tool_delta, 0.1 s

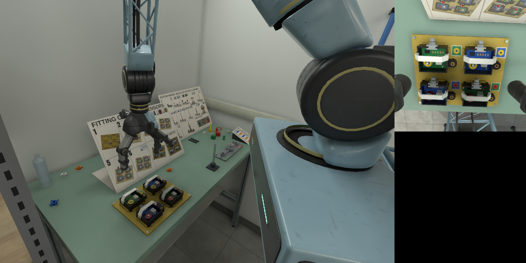R -172 404 603, 0 100 -1, 60 1 80, 120, tips 0 -73 176, 30 122 159, 0 70 178, -30 124 157. Base. Camera 584, 3 43 90, 100 -8 0

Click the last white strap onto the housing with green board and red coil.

done
